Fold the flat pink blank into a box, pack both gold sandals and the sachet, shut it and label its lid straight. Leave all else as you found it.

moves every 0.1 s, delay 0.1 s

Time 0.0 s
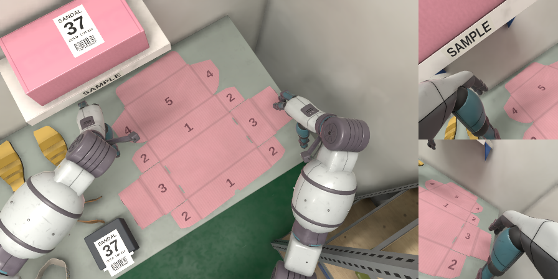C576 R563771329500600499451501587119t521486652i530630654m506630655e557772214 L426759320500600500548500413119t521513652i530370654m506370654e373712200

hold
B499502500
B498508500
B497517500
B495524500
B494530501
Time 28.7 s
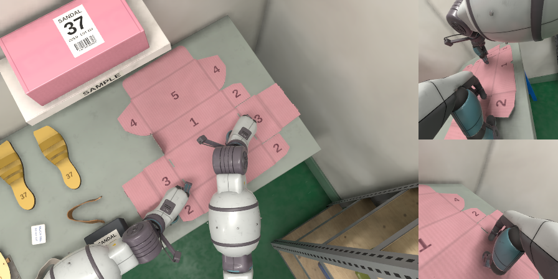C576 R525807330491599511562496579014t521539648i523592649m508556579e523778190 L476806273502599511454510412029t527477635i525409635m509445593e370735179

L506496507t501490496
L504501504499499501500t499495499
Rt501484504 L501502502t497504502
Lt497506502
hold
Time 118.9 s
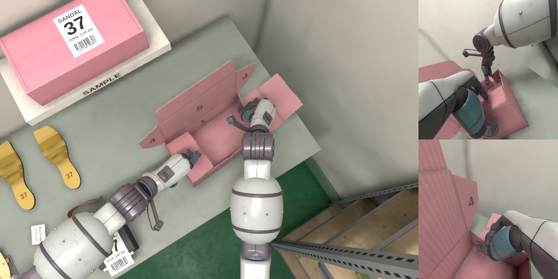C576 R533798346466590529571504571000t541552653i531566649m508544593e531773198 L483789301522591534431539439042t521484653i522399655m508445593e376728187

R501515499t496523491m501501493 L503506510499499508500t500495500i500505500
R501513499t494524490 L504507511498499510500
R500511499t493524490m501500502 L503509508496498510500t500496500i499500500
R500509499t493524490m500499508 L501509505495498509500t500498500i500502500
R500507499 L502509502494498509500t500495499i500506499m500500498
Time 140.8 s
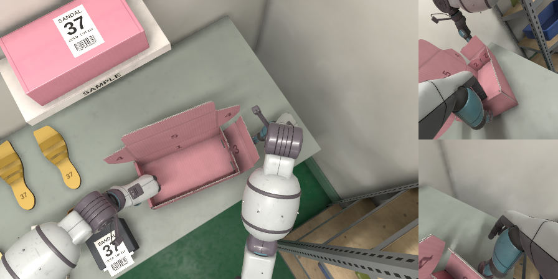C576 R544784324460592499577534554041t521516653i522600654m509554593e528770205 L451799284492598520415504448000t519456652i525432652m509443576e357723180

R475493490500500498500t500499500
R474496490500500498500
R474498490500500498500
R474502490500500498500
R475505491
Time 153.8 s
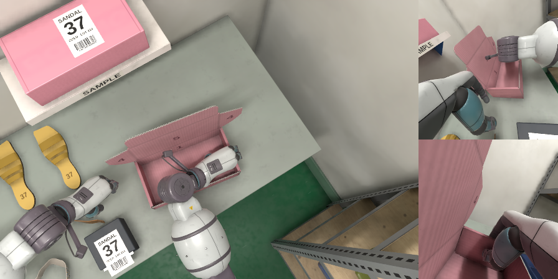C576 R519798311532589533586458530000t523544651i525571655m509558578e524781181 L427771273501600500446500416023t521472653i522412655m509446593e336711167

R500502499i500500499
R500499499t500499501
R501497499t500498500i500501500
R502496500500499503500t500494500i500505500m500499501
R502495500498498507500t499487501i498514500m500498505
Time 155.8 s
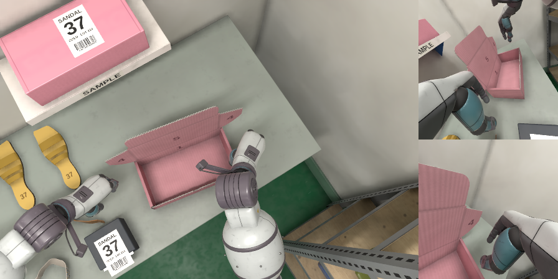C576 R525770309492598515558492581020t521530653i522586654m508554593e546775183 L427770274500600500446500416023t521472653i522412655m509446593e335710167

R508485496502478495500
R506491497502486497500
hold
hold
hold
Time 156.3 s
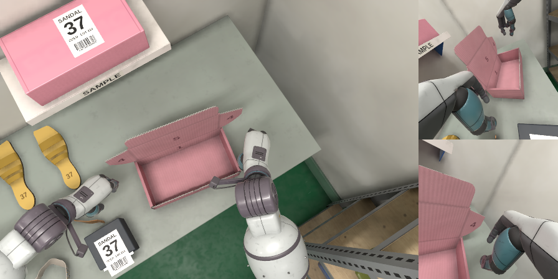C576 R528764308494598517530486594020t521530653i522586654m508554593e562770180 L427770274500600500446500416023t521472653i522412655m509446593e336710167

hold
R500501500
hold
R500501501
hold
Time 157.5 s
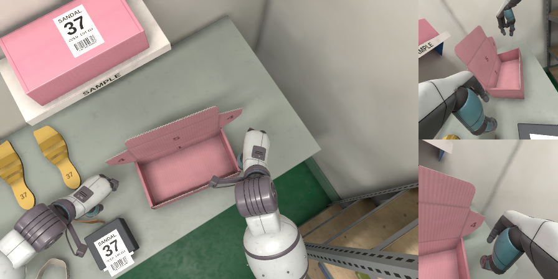C576 R528764308494598516531486594020t521530653i522586654m508554593e561770181 L427770274500600500446500416033t521478654i521403656m509446593e336710167

Lt501525496i501478496
Lt500514497
hold
hold
hold
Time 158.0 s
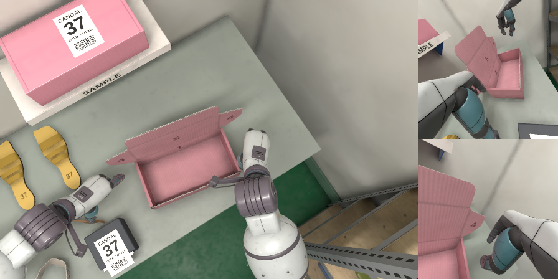C576 R528764308494598516531486594020t521530653i522586654m508554593e561770181 L427770274500600500446500416085t521514652i522370653m509446593e336710167

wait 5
L496501500500499500500t500495501i499503501
L479504503500494500500t500492502i499511502e492498492
L459508507500488500500t500489501i499514502
L447509509500485500500t500489501i500513501
L446510508500484500500t500489500i500510500
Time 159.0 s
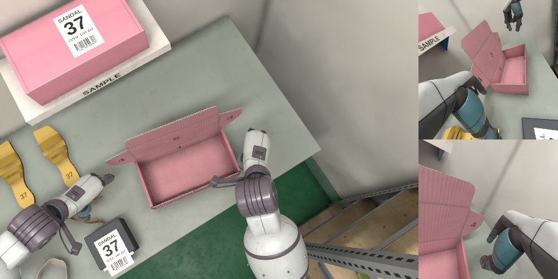C576 R528764308494598516531486594020t521530653i522586654m508554593e561770181 L419772275500600500454500411072t521506653i521381655m509446593e333710164

L450510509500484501500t500490500i500510500
L454511510500484501500t500490500i500510496e492502488
L464512514500484501500t500491498i501510490
L472511517501484501500t500490491i502510485
L482512520501484501500t502490486i502505491
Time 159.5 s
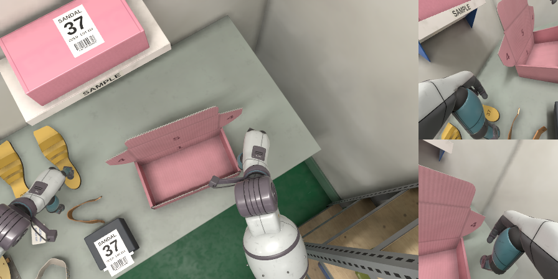C576 R528764308494598516531486594020t521530653i522586654m508554593e561771181 L393778280500600499482499402046t521489653i522400650m509446593e328712157

L486512522501484501500t503491482i502503492
L490513522500484501500t502496490i501502494
L490513522500483501500t500496493i499500501
L490512523501483501500t500494497i499503504m500500497e518507516
L489512523501484501500t499500501i500501499m499500500e518505517
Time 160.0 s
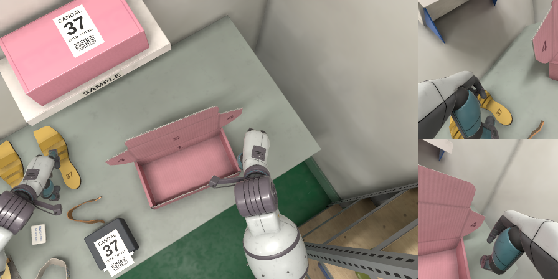C576 R528764308494598516531486594020t521530653i522586654m508554593e561771181 L386783290500600499508499400030t524477635i524407636m509446593e335717162

L489513522500484501500t500499503i501505495m500500499
L490513522500483501500t500496502i501508495m500500496
L490513523501483501500t501492499i502508496
L490513523501484501500t500503498i499496500m500500503
L489513523501484501500t500506498i499492501m500500505
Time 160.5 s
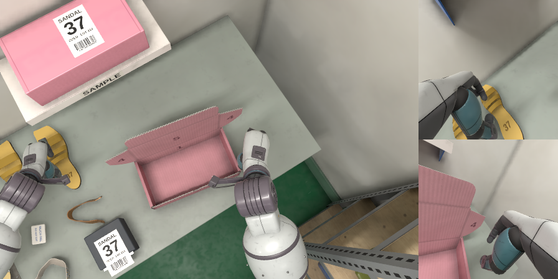C576 R528764308494598516531486594020t521530653i522586654m508554593e561771181 L379790303501600499541499409020t524470635i525415634m508446588e346721172

L490511521501485501500i499493501
L495507513500490501500
L499503505
hold
L501499500
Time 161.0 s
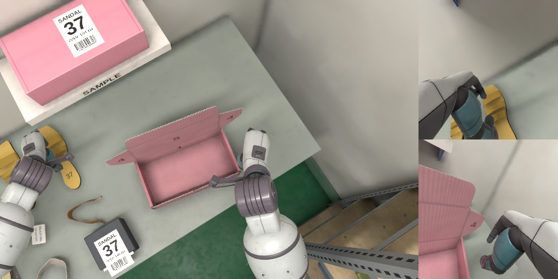C576 R528764308494598516531486594020t521530653i522586654m508554593e561771181 L374795311500600499558499419029t524476633i524408635m508446593e356722179

hold
hold
hold
L501500501
L501499500
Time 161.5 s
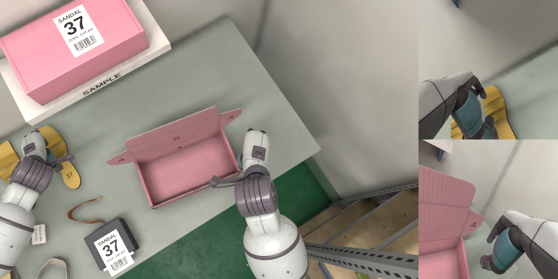C576 R528764308494598516531486594020t521530653i522586654m508554593e561771181 L374795311500600500558500419029t524476633i524408635m508446593e356722179

hold
L500500500
hold
L500506499e499499500
L500515497501500500500
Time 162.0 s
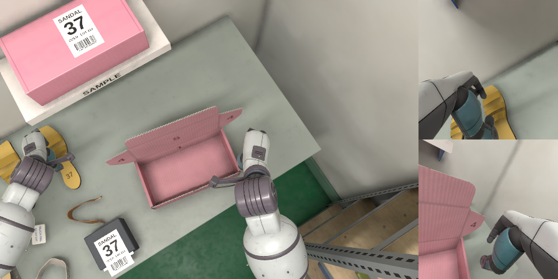C576 R528764308494598516531486594020t521530653i522586654m508554593e561771181 L375795311500600500558500419029t524476633i524408635m508446593e356722179

L499523497
L500526497
L500522500
L500519500
L500516500
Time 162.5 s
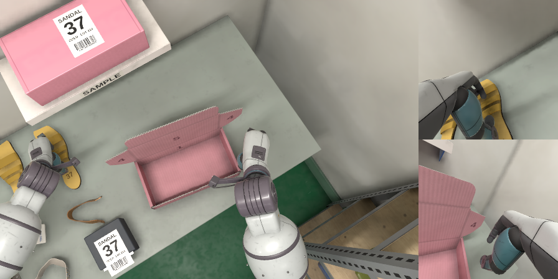C576 R528764308494598516531486594020t521530653i522586654m508554593e561771181 L375807310500600500558500419029t524476633i524407635m508446593e359726179

L500513499
L500512499
hold
L500511499i499500502
hold
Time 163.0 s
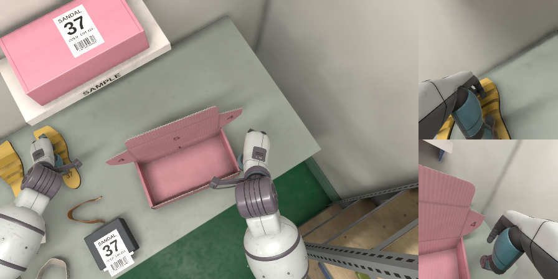C576 R528764308494598516531486594020t521530653i522586654m508554593e561771180 L374809310499600502558503419029t524476633i525407633m508446593e361728179

hold
Lt500497500i500503502
Lt500493500i500507502
Lt500490500i501510502
Lt500489500i500499501
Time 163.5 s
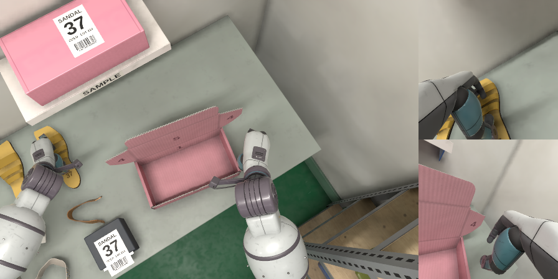C576 R528764308494598516531486594020t521530653i522586654m508554593e561771180 L374809311498600503558504419024t524472633i525409634m508446593e360728178

hold
Lt500504499i500502500
Lt501504499i501506500m500500497
Lt501501498i501510499m500501496
Lm500501496
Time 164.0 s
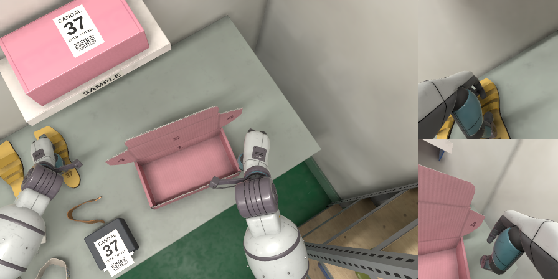C576 R528764308494598516531486594020t521530653i522586654m508554593e561771180 L374809311499600503558503419021t524469633i525410633m508446591e360728178

Lt500497499m500500496
Li501507500m500500496
Lm500500496
Lm500500496
L501507497t500497499m500500496
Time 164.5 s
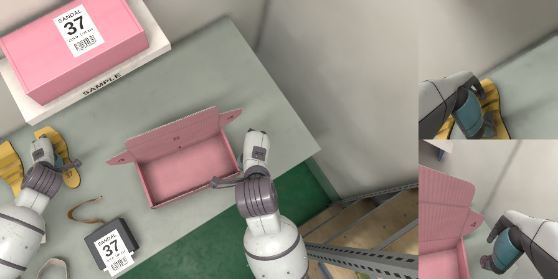C576 R528764308494598516531486594020t521530653i522586654m508554593e561771181 L374809311499600503558503419019t524468632i525412633m508446585e361728179

L501503497m500500496
L501497497m500499497e497494501
L501490497i501507499m500499498
L502479497t501496499i501507499m500498498
L502469495499501499500t501494499i501507499
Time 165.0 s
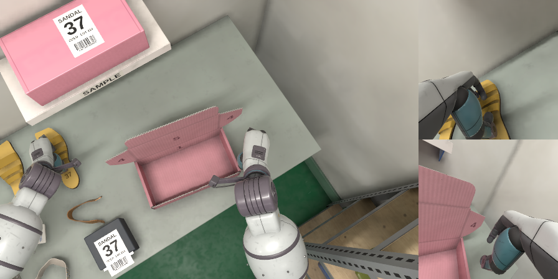C576 R528764308494598516531486594020t521530653i522586654m508554593e561771181 L375806310499600501558501419019t524469633i525414634m508445580e359727178

L501467490499504499500
L500473484499509500500t500493498i501506498e473489485
L498482477499514500500i501507497e467491478
L497487471499519500500e463492472
L496490468500523500500e463492468
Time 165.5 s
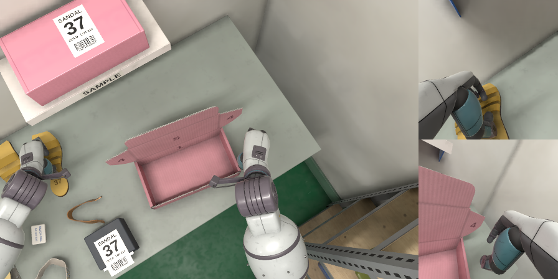C576 R528764308493598517531486594020t521530653i522586654m508554593e561771181 L375792304499600501548501412019t524468633i526414635m508444579e347722172

L496491467500524500500e465490467
L496492466500524500500e467488468
L496492467499524500500
L496492467499524500500
L496492467499524500500
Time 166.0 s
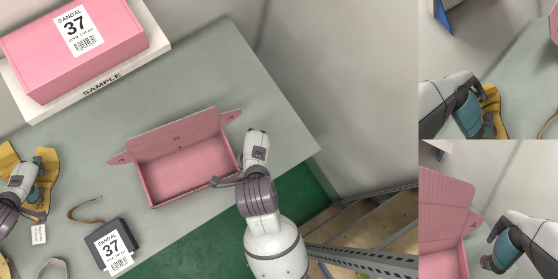C576 R528764308493598517531486594020t521530653i522586654m508554593e561771181 L373786285497600502504502400019t524468633i525415635m508444579e329716155

L496492467500524500500
L496491467500524500500
L497492467499524500500
L498491469499524500500e483480481
L505491474499524500500e488483488
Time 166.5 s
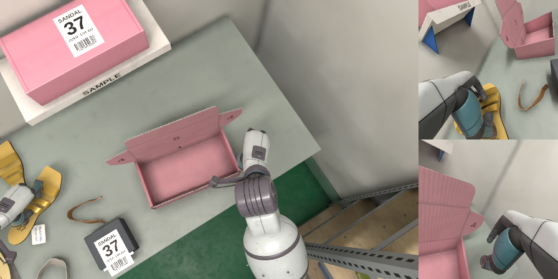C576 R528764308494598517531486594020t521530653i522586654m508554593e561771181 L371782268496600504462502408019t524468633i525415635m508444579e317708141

L517491482499523500500e496490498
L533492491499522500500e504496512
L545493500499522500500e511500523
L553493505499521500500e516502531
L554491507500521500500e518502534
